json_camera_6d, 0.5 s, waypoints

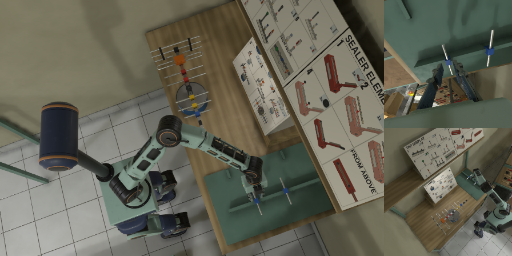R 285 301 1619, 18 54 82, 95 -32 1, 31. Base. Camera 1782, -11 -31 -94
{"arm": {"position": [0.285, 0.301, 1.619], "rotation": [-0.268, -0.776, 0.571, 0.946, -0.323, 0.005], "gripper": 0.031}, "base": [0.000, 0.000, 0.000]}

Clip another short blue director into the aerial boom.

{"arm": {"position": [0.293, 0.326, 1.647], "rotation": [-0.271, -0.769, 0.579, 0.943, -0.331, 0.002], "gripper": 0.031}, "base": [0.000, 0.000, 0.000]}
